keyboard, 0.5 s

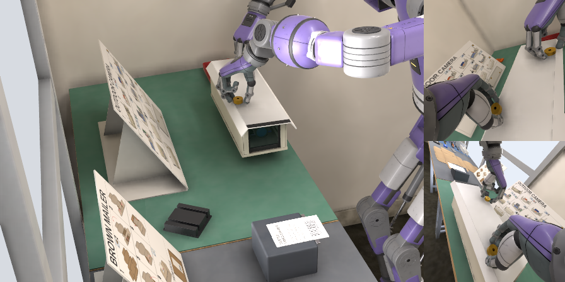R 61 834 1744, 1 100 1, -64 1 -77, 29, tips 15 25 125, 24 69 126, 7 69 125, -10 40 66. L 17 835 1539, 1 100 0, 89 -1 -45, 29, tips 15 -25 124, 24 -69 126, 6 -69 125, -10 -40 65. Base. Camera 959, -3 53 85, 100 6 0

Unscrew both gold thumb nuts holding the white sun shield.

R> a1 e43 L> a1 r1 e43 x1
